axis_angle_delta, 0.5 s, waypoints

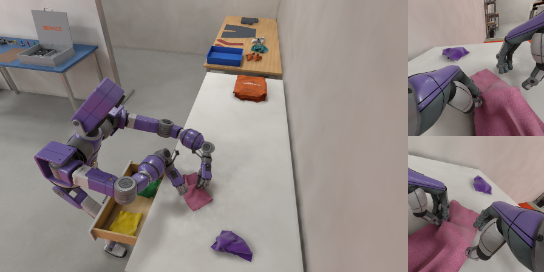R 548 39 861, 15 13 -98, 74 -68 2, 48, tips 15 16 124, 21 78 125, 4 78 125, -13 78 122. L 624 104 834, -31 -27 -91, -56 83 -5, 0, tips 18 -43 122, 22 -57 126, 5 -55 125, -12 -49 121. Base. Camera 864 -721 1956, -19 73 -66, 96 27 2

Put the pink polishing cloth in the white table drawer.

right position: 1.0 1.1 -4.3; rotation: -0.69 0.71 0.10 3.7; gripper: 4.7; thumb: 0.0 0.0 0.0; index: 0.0 0.0 0.0; middle: 0.0 0.0 0.0; ring: 0.0 0.0 0.0
left position: 0.0 0.0 0.0; rotation: -0.34 -0.39 -0.86 2.0; thumb: 0.2 -2.9 -1.5; index: -0.3 2.3 -1.1; middle: -0.1 0.9 -0.5; ring: 0.0 0.0 0.0
